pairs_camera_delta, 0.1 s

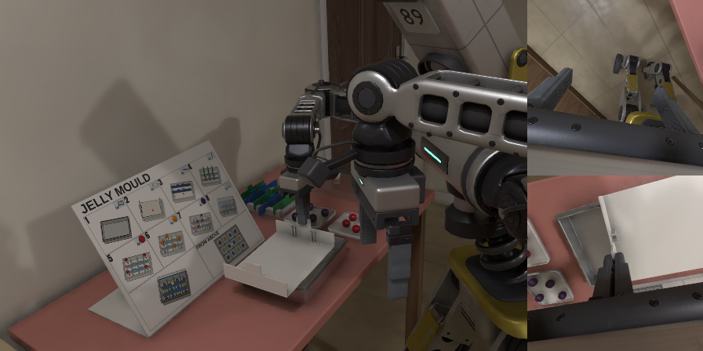R 91 96 1096, 8 92 38, -55 36 -75, 2. L 144 102 592, 9 92 38, -7 -38 92, 110. Base. Camera 647, -8 -92 -38

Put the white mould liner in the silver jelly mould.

R: position x=+28 y=-11 z=+27 rotation rx=+0.0 ry=-0.7 rz=-0.6 grip=-2 | L: position x=+0 y=+0 z=+0 rotation rx=-0.1 ry=+0.0 rz=+0.0 | base forward=+0 left=+0 turn_left=+0.0
